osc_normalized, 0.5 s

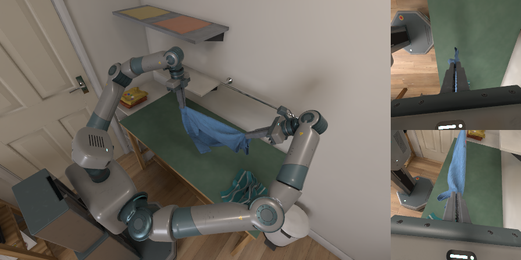R 604 -338 404, -9 70 -70, 99 13 0, 3. L 554 35 401, 2 -13 -99, 99 14 0, 5. Base. Camera 44 -499 995, 52 45 -73, 67 -75 2

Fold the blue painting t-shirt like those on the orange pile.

[-0.291, 0.154, -0.061, 0.000, -0.001, 0.032, 0.98, -0.339, 0.165, -0.053, 0.039, 0.000, 0.024, 0.90, 0.000, 0.000, 0.000]
